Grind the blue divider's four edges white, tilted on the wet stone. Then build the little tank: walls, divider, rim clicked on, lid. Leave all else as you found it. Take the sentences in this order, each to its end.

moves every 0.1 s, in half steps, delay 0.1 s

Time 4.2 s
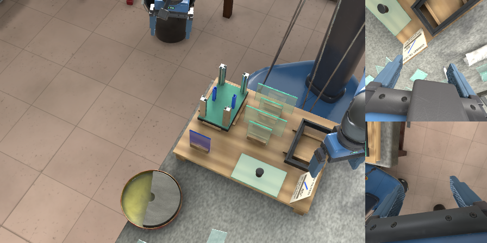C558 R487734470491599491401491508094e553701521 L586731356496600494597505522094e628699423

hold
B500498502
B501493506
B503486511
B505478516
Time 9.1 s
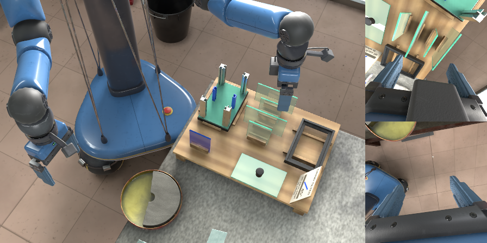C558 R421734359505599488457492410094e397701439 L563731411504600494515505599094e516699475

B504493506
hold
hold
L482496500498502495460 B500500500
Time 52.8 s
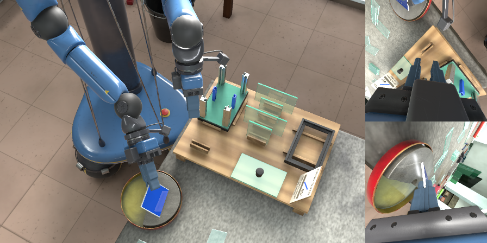C558 R475762354529549418566428479003e406706455 L503733398505593463488537592024e490709493

R492516494
R498516512
R503516529
R508516542
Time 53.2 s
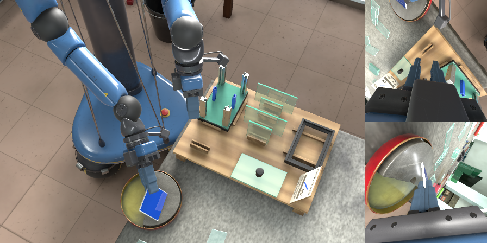C558 R475762355527549417566427479003e406706456 L503734398505593463488537592024e490709493

R509516540
R506516528
R501516507
R494516490
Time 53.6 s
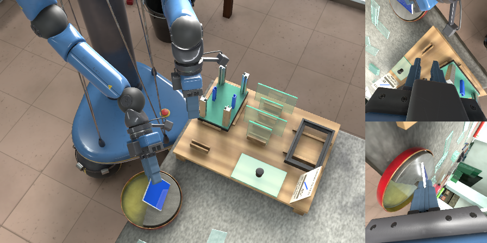C558 R477762361527549417566428479003e405707459 L503733398505593463488537592024e490709493

R488516471
R484516458
R482516461
R487516473
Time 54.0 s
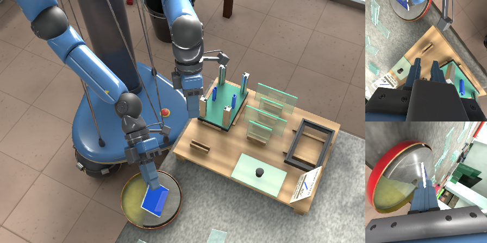C558 R475762354528549418566428479003e406706455 L503733398505593463488537592024e490709493

R492516494
R498514512
R503514529
R508516540
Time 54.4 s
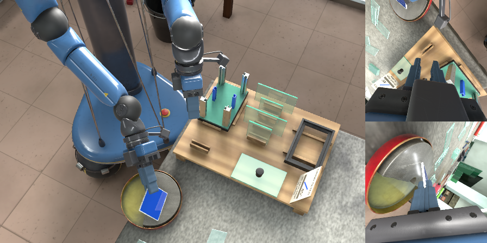C558 R475762355527549417566428479003e405706456 L503734398505593463488537592024e490709493

R509516540
R505516530
R498514508
R493516487
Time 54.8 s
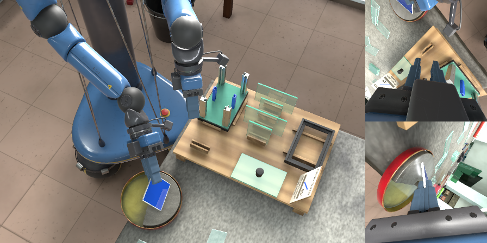C558 R477762361527549417566428479003e404707459 L503733398505593463488537592024e490709493

R488516471
R484516460
R483516462
R486516470
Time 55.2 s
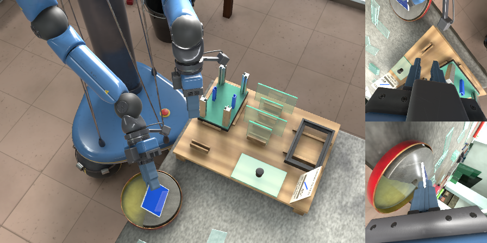C558 R475762354528549418566428479003e406706455 L503733398505593463488537592024e490709493

R489516483
hold
hold
R495504497505502503500
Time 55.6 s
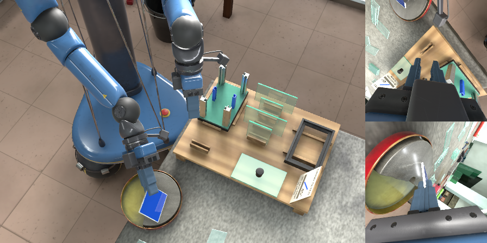C558 R475762353529549418566427479003e406705454 L503733398505593463488537592024e490709493

R496492498504502502500
R500484500500500500500
R504480502
hold
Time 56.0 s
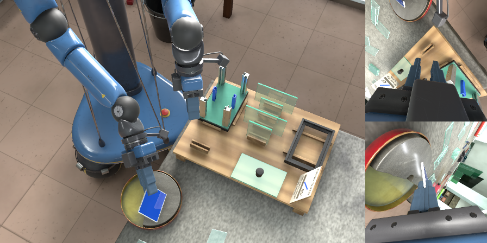C558 R475760352528550418566428479003e405706455 L503734397505593463488537592024e490709493

R502494501498500499500
R500498500
hold
hold
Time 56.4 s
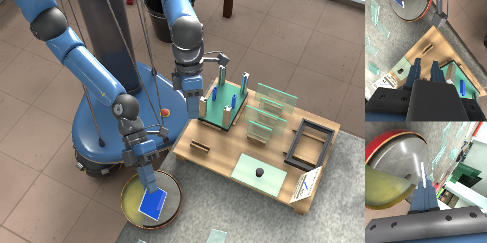C558 R475759353529549418566427479003e405706456 L503733398505593463488537592024e490709493

hold
R500494500 L499496502
R500484500e500486500 L499486502e499486502
R500470500e500468500 L500470500e499470502
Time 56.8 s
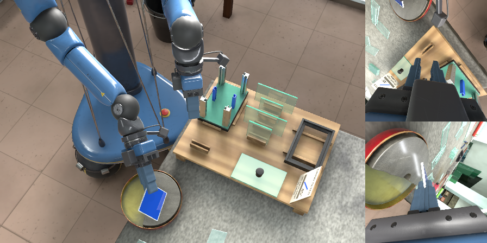C558 R475758353529549418566427479003e405705456 L503732398505593463488537592024e490708493

R500458500e500460500 L500458500e500460500
R499450502e496460503 L500448500e500458496
R499450502e496460503 L500450500e500458496
R500456500e500460500 L500458500e500460500
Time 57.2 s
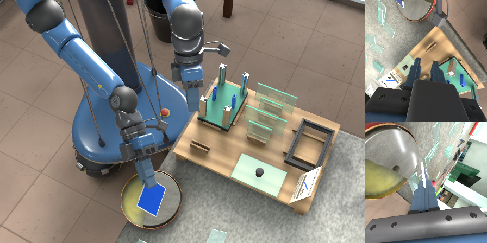C558 R475747353529549418566427479003e404696456 L503722398505593463488537592024e490699492

R500460500e501460498 L500462500e499460502
R500460500e500458500 L500460500e499460502
R500458500e500458500 L500458500e499458502
R500458500e500458500 L499458502e499458502
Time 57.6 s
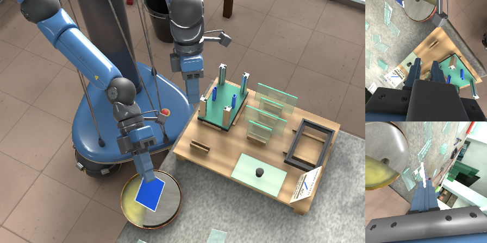C558 R475738353529549418566427479003e404687456 L503713397505593463488537592024e490690492

R500458500e500458500 L499460502e499460502
R500464500e501460498 L500466500e501460503
R500476500e504464497 L500478500e500466504
L500490500
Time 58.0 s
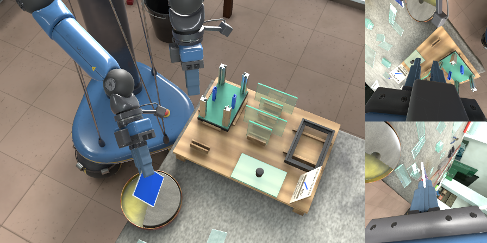C558 R475731353529549418566427479003e405678456 L503705398505593463488537592024e490681493

hold
hold
L500498500
hold
R501498503501500498500 L504502502500498500500
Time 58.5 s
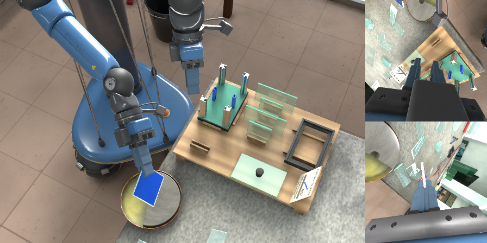C558 R475731353529549418566427479003e405678456 L503705398505593463488537592024e490681493

R505500507505504494500 L515508506500496500500
R509504514512508490500 L530518511500492500500
R515506519517510484500 L550530517500486500500
R519508523522514480500 L561538520500482500500
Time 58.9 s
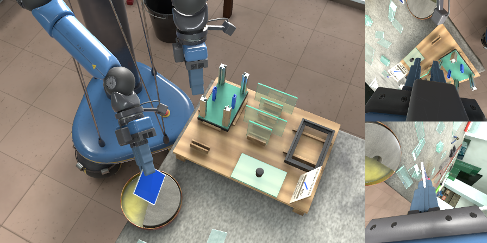C558 R477732355529554421558425470003e405678456 L510709400507593464482537591024e491681495

R520508526524516476500 L563538521500482500500
R519506528524514476500 L555532519498486499500
R519508528523514478500 L538522513498490499500
R520508526523514478500 L521512507500494500500
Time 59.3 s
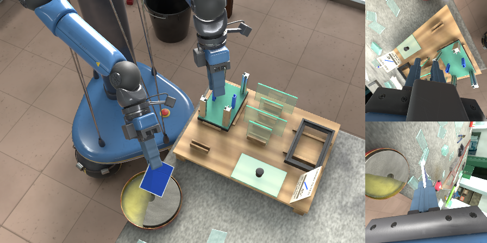C558 R481733360530561427543423453003e407677456 L521716403511593464472538588024e491682499

R518508525524514476500
R520506526525516477500 L502500501
R520506526525516477500
R522506527524514476500
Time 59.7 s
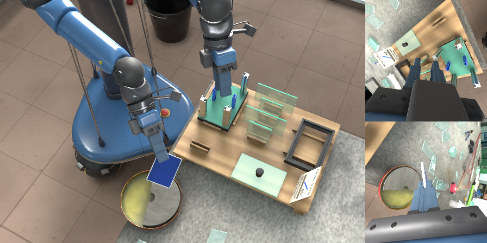C558 R485735366533569435523428435003e408677456 L523717404511593464471537588024e491682499

R522506527523514478500
R520506526523516478500
R521506524524516476500
R522506527524514476500
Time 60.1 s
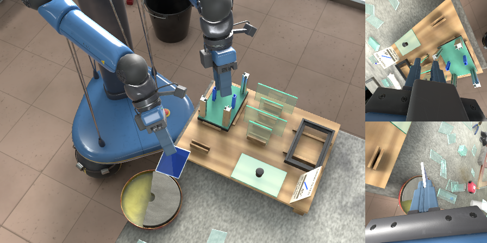C558 R490737372538573444502439421003e408677456 L523717404511593464471537588024e491682499

R522506527523514478500
R520506526523514478500
R522504527524514476500
R522504527524514476500
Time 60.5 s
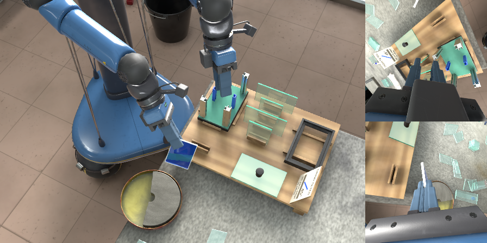C558 R495738378546575453483455412003e408677456 L523717404511593464471537588024e491682499

R522504527524514476500
R520504526524514479500
R520504526524516479500
R523504525523516478500
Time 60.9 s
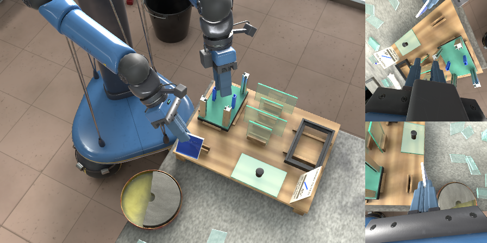C558 R500739384554575461467476409003e408677457 L523717404511593464471537588024e491682499

R521504524521514477500
R518504523520512479500
R512502515514508485500
R507500508508504493500
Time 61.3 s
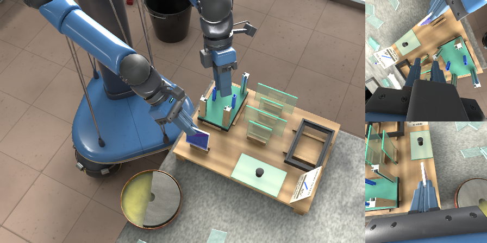C558 R504741389562571466455497411003e408677457 L523717404511593464471537588024e491682499

R503500504504502497500
hold
hold
R502512501
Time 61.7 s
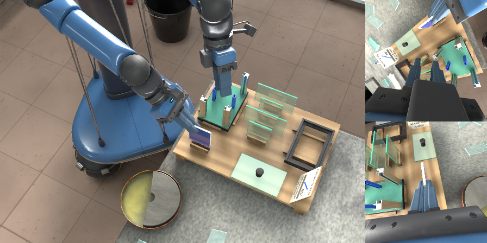C558 R505741389563571467454500411003e408677457 L523717404511593464471537588024e491682499

R504524502498502499500
R502528501
R500528500
R500524500
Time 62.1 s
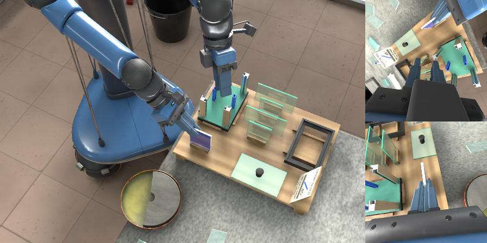C558 R505747390563570466453500412003e410676456 L523717404511593464471537588024e491682499

R499520502
hold
hold
R499504502500500500519 L500500500500500500496
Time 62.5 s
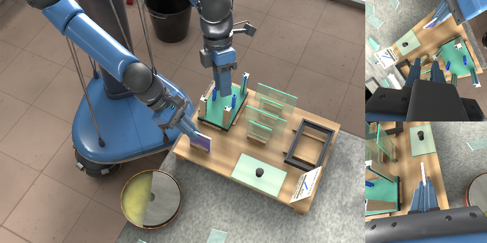C558 R505749390563570466453499412003e411676455 L523717404511593464471537588024e491682499

hold
hold
R500504500502500501500
hold
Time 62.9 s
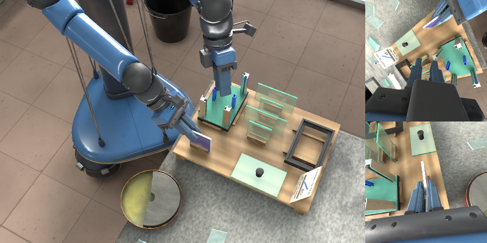C558 R505750390563570466453500412022e411676455 L523717404511593464471537588020e491682499

hold
R496496503 L500498500500498500500
R486484509 L503500499499492502500
R476472512 L505504498496486503500
